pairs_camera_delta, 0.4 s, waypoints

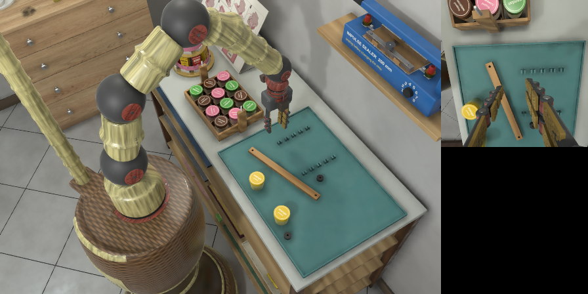R 193 -78 1526, 8 56 82, 87 -44 22, 44. Base. Camera 2199, -8 -57 -82

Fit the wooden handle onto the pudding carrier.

position x=-10 y=+67 z=-24 rotation rx=-1.4 ry=-7.0 rz=-10.7 | base forward=+0 left=+0 turn_left=+0.0
